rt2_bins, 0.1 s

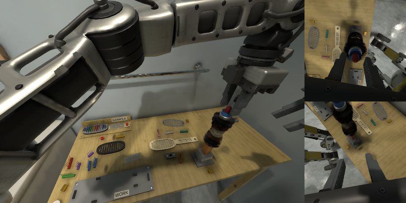R 409 -299 1035, 4 57 -82, 100 -7 0, 42. L 407 -150 1062, 0 0 -100, -97 -26 0, 36. Base. Camera 126 18 1247, 80 17 -58, 21 -98 0

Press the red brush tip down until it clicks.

0 128 128 128 128 128 128 158 129 135 137 123 127 128 172 128 128 128
